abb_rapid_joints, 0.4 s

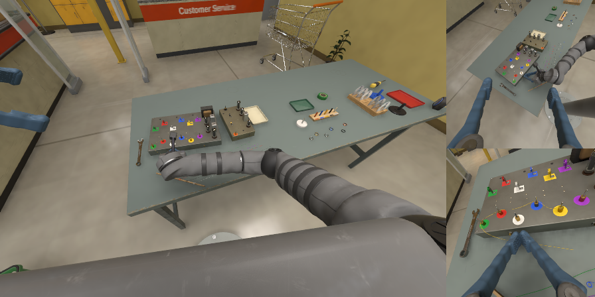R joints 51 0 -86 93 34 -97 -65, 532 176 32, 72 21 -66, 17 -98 -13, 0. L joints 38 77 16 129 -109 118 -48, 378 328 451, 53 -43 -73, -79 -57 -24, 124. Camera 93 -10 618, 59 -7 -80, -12 -99 0
T_ROB_R: MoveAbsJ [51.4,0.0,-86.1,92.8,34.2,-96.9,-65.2], vmax, fine, tool0;
T_ROB_R: g_MoveTo 0.0;
T_ROB_L: MoveAbsJ [38.3,76.9,16.2,129.3,-108.6,118.0,-47.6], vmax, fine, tool0;
T_ROB_L: g_MoveTo 124.0;

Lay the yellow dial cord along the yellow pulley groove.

T_ROB_R: MoveAbsJ [51.2,1.2,-87.2,91.9,32.7,-93.5,-65.7], vmax, fine, tool0;
T_ROB_L: MoveAbsJ [38.5,77.0,15.9,129.3,-108.5,117.9,-47.5], vmax, fine, tool0;
